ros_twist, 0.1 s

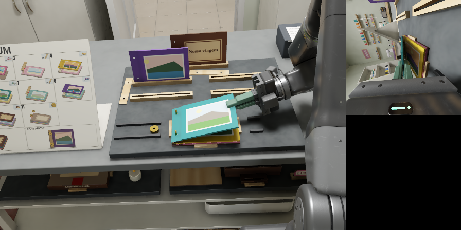R 479 101 962, -13 96 -25, -1 -25 -97, 4. Base. Camera -198 222 1586, 72 4 -69, -2 -100 -8

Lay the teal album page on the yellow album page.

twist: {linear: {x: 0.000, y: 0.000, z: 0.000}, angular: {x: 0.00, y: 0.00, z: 0.00}}
gripper: {position: 0.044}
cmd_vel: {linear: {x: 0.000, y: 0.000}, angular: {z: 0.00}}
